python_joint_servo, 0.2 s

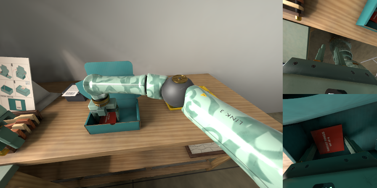R joints 105 -11 -98 60 126 -101 105, 537 104 17, -1 0 -100, -7 -100 0, 91. L joints 126 74 -86 132 158 -131 108, 378 307 169, -1 0 -100, 0 -100 0, 29. Torso joints 200. Base. Head -10 39. Camera 215 -14 423, 77 -13 -63, -17 -99 0
right.servo_j([1.839, -0.185, -1.702, 1.043, 2.196, -1.762, 1.834])
right.gripper.move(0.091)
left.servo_j([2.198, 1.296, -1.506, 2.296, 2.765, -2.280, 1.881])
left.gripper.move(0.029)
torso.move(0.200)
base.move(0.000, 0.000, 0.000)
head.move(-0.168, 0.681)

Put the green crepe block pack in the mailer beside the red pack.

right.servo_j([1.847, -0.184, -1.699, 1.048, 2.205, -1.768, 1.838])
right.gripper.move(0.096)
